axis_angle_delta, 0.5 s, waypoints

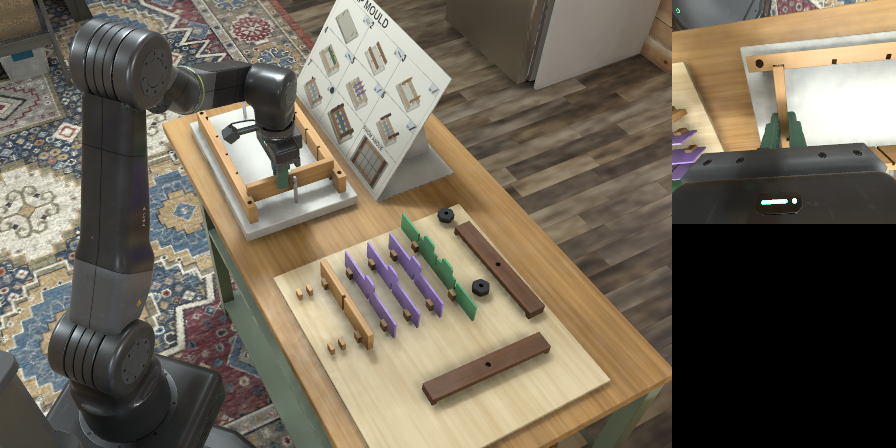R 536 -114 85, 0 0 -100, 74 68 0, 11. Base. Camera -395 -523 1084, 63 20 -75, 30 -96 -1

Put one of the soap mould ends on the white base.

position: 0.0 -0.1 -1.2; gripper: 0.0
base: 0.0 0.0 0.0
